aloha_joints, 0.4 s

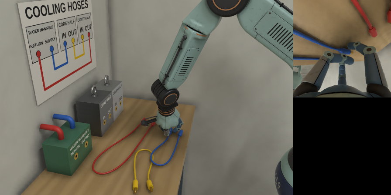R joints 20 42 108 -55 29 129, 406 -274 13, -7 -44 -89, -12 -89 45, 32, tips 0 23 116, 22 12 146, -21 12 146. Torso joints 280. Base. Camera 401 604 565, 10 -90 -41, -99 -11 0
[0.342, 0.733, 1.887, -0.967, 0.511, 2.251, 0.23, 0.000, 0.023, 0.116, 0.022, 0.012, 0.146, -0.021, 0.012, 0.146, 0.280, 0.000, 0.000, 0.000]

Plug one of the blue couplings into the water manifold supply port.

[0.341, 0.734, 1.889, -0.972, 0.508, 2.257, 0.13, 0.000, 0.023, 0.116, 0.013, 0.007, 0.147, -0.012, 0.007, 0.147, 0.280, 0.000, 0.000, 0.000]
